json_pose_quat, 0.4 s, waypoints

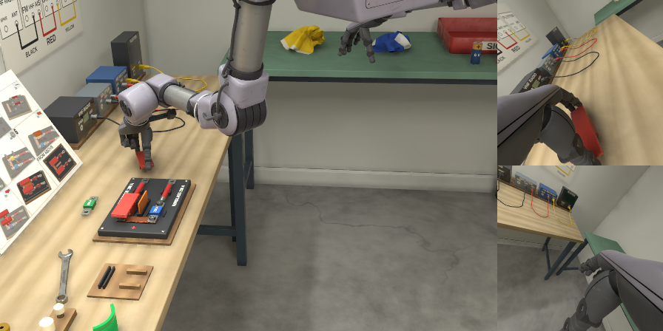R 408 -474 183, 0 0 -100, 100 0 0, 96, tips 15 -12 123, 26 105 124, 5 106 125, -16 106 122, -40 102 103. L 528 223 27, 0 0 -100, -94 35 0, 92, tips 15 7 124, 25 -100 126, 5 -100 125, -11 -40 66, -27 -37 59. Base. Camera -723 882 704, 69 -56 -46, -64 -77 -3
{"right": {"position": [0.408, -0.474, 0.183], "rotation": [0.000, -0.707, -0.707, 0.000], "gripper": 0.096, "thumb": [0.015, -0.012, 0.123], "index": [0.026, 0.105, 0.124], "middle": [0.005, 0.106, 0.125], "ring": [-0.016, 0.106, 0.122], "little": [-0.040, 0.102, 0.103]}, "left": {"position": [0.528, 0.223, 0.027], "rotation": [0.000, -0.570, 0.822, 0.001], "gripper": 0.092, "thumb": [0.015, 0.007, 0.124], "index": [0.025, -0.100, 0.126], "middle": [0.005, -0.100, 0.125], "ring": [-0.011, -0.040, 0.066], "little": [-0.027, -0.037, 0.059]}, "base": [0.000, 0.000, 0.000]}

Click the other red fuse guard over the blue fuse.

{"left": {"position": [0.529, 0.223, 0.028], "gripper": 0.075, "thumb": [0.015, -0.005, 0.126], "index": [0.025, -0.096, 0.126], "middle": [0.005, -0.096, 0.125], "ring": [-0.011, -0.040, 0.063], "little": [-0.027, -0.037, 0.057]}}
